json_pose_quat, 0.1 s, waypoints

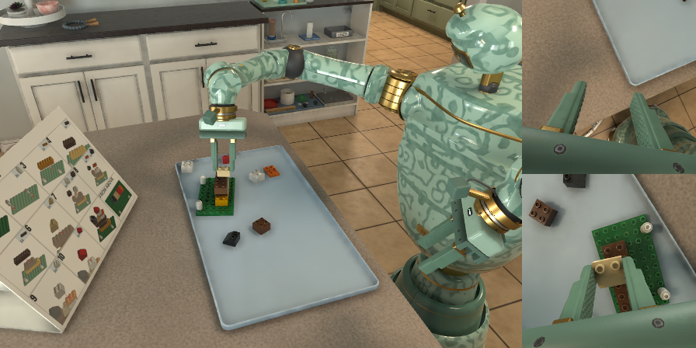R 575 -315 116, 17 29 -94, 85 -53 -1, 31. L 427 195 187, 40 -41 -82, -71 -71 0, 50. Base. Camera 923 513 707, -40 -72 -57, -88 48 0
{"right": {"position": [0.575, -0.315, 0.116], "rotation": [0.086, -0.862, -0.479, -0.146], "gripper": 0.031}, "left": {"position": [0.427, 0.195, 0.187], "rotation": [0.116, 0.881, -0.366, 0.276], "gripper": 0.050}, "base": [0.000, 0.000, 0.000]}

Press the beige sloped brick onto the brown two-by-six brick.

{"right": {"position": [0.577, -0.333, 0.105], "rotation": [0.087, -0.844, -0.509, -0.142], "gripper": 0.000}, "left": {"rotation": [0.118, 0.881, -0.365, 0.276]}}
